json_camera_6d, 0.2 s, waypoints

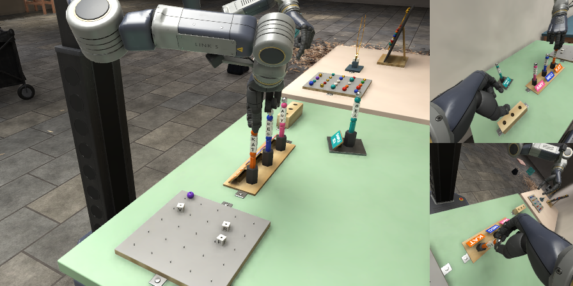R 89 -42 809, 0 89 46, 4 -46 88, 9, tips 15 34 125, 24 58 126, 6 58 126, -10 40 66, -21 39 59. L 241 -277 1131, -21 97 11, -63 -22 74, 18, tips 15 -23 124, 15 -71 126, 6 -43 74, -10 -40 66, -21 -39 59. Base. Camera 487, 0 -88 -47
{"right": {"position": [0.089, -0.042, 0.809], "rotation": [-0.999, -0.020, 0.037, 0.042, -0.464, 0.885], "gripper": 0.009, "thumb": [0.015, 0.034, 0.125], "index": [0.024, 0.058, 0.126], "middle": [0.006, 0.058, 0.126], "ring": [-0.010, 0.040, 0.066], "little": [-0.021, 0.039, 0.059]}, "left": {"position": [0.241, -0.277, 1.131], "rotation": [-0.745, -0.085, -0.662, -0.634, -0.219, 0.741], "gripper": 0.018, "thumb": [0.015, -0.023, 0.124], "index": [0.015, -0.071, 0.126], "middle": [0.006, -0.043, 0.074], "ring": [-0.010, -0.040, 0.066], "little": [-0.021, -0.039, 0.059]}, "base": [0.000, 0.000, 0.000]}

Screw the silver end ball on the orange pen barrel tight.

{"right": {"position": [0.088, -0.042, 0.809], "rotation": [-0.962, -0.129, 0.242, 0.274, -0.446, 0.852], "gripper": 0.000, "thumb": [0.015, 0.036, 0.124], "index": [0.024, 0.056, 0.125], "middle": [0.006, 0.056, 0.125], "ring": [-0.010, 0.040, 0.067], "little": [-0.021, 0.039, 0.060]}, "left": {"position": [0.241, -0.277, 1.131], "rotation": [-0.745, -0.085, -0.662, -0.634, -0.219, 0.741], "gripper": 0.018, "thumb": [0.015, -0.023, 0.124], "index": [0.015, -0.070, 0.125], "middle": [0.006, -0.043, 0.074], "ring": [-0.010, -0.040, 0.066], "little": [-0.021, -0.039, 0.060]}, "base": [0.000, 0.000, 0.000]}
